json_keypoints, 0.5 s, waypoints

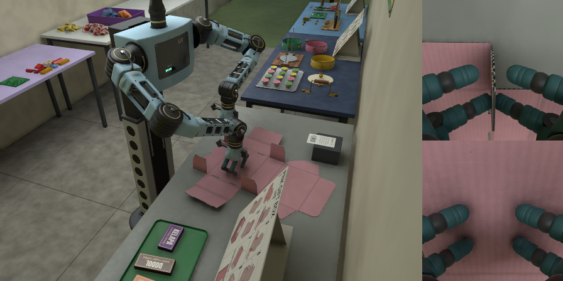R 422 -21 -1, 0 0 -100, -1 100 0, 38, tips 19 -27 112, 19 27 112, -19 27 112, -19 -27 112. L 282 140 56, 0 0 -100, -1 100 0, 22, tips 19 19 109, 19 -19 109, -19 -7 116, -19 8 117. Base. Camera 1005 -967 919, -49 66 -57, 81 58 -3
{"right": {"points": [421.6, -20.8, 118.5, 422.4, -49.7, -1.5, 421.6, 7.8, -1.5], "thumb": [18.6, -27.1, 111.8], "index": [18.6, 26.7, 111.6], "middle": [-18.6, 27.2, 111.7], "ring": [-18.6, -27.4, 111.8]}, "left": {"points": [282.3, 140.2, 176.3, 282.1, 161.1, 56.3, 282.6, 119.6, 56.2], "thumb": [18.6, 18.9, 109.3], "index": [18.6, -18.8, 109.0], "middle": [-18.6, -6.6, 116.3], "ring": [-18.6, 7.8, 116.7]}, "base": [0.0, 0.0, 0.000]}

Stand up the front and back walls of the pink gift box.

{"right": {"points": [421.0, -21.9, 109.2, 421.9, -54.5, -10.9, 420.9, 11.1, -10.7], "thumb": [18.6, -32.1, 114.8], "index": [18.6, 33.7, 114.6], "middle": [-18.6, 30.7, 113.5], "ring": [-18.6, -29.1, 113.3]}, "left": {"points": [320.5, 140.9, 182.9, 320.0, 161.8, 62.9, 320.4, 120.2, 62.8], "thumb": [18.6, 19.5, 109.4], "index": [18.6, -19.3, 108.7], "middle": [-18.6, -0.2, 113.0], "ring": [-18.6, 1.3, 113.5]}, "base": [-0.2, 0.0, 0.000]}
